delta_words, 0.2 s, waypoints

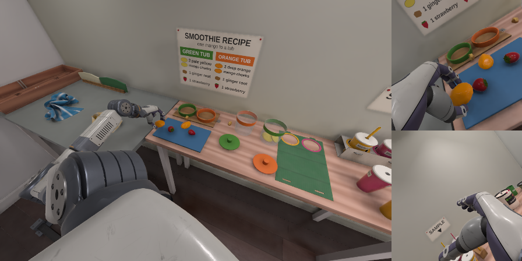R 564 243 -97, 6 2 100, 93 -36 -5, 96, tips 15 -12 123, 21 106 124, 4 106 125, -13 107 122, -28 104 102. L -193 531 586, 25 97 6, -47 18 -87, 41, tips 15 -19 124, 24 -75 125, 7 -74 125, -10 -40 61, -21 -40 55. Base. Head 48 45. Camera 598, 0 71 71, 100 0 0

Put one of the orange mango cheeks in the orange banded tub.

R right 0 L right 51 up 17 away 4 tipaway 1 ccw 1 close 15t501489498i499506499m500505499r500500497l500500498 B500500500
